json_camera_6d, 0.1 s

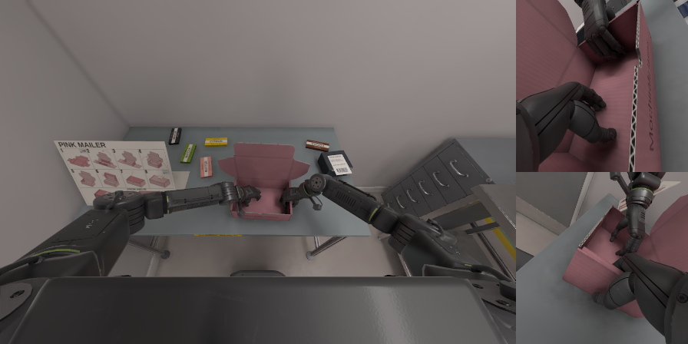R 133 152 762, -1 65 76, -99 -14 10, 7, tips 12 27 104, 18 45 105, 4 49 104, -10 51 102, -24 51 92. L -26 135 780, 0 55 83, -80 49 -33, 41, tips 12 -13 105, 17 -66 106, 3 -67 106, -11 -66 102, -23 -68 92. Base. Head 0 56. Camera 736, 0 -56 -83
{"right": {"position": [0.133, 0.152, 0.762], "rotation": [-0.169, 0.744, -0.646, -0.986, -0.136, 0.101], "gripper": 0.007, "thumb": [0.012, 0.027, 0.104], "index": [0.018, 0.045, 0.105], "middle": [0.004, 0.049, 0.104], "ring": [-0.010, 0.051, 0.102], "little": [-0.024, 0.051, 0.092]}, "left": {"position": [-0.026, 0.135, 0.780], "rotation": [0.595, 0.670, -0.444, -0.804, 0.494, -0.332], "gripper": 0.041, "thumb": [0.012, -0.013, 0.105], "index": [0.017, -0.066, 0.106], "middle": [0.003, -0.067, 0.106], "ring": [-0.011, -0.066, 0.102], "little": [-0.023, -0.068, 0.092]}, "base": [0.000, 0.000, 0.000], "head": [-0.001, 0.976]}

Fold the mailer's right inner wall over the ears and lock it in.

{"right": {"position": [0.134, 0.158, 0.770], "rotation": [-0.170, 0.730, -0.662, -0.985, -0.133, 0.107], "gripper": 0.000, "thumb": [0.013, 0.032, 0.103], "index": [0.018, 0.045, 0.104], "middle": [0.004, 0.049, 0.104], "ring": [-0.010, 0.051, 0.102], "little": [-0.023, 0.051, 0.092]}, "left": {"position": [-0.027, 0.139, 0.784], "rotation": [0.594, 0.669, -0.447, -0.804, 0.483, -0.346], "gripper": 0.040, "thumb": [0.012, -0.013, 0.105], "index": [0.018, -0.064, 0.105], "middle": [0.004, -0.067, 0.106], "ring": [-0.011, -0.066, 0.102], "little": [-0.023, -0.068, 0.092]}, "base": [0.000, 0.000, 0.000], "head": [0.000, 0.976]}
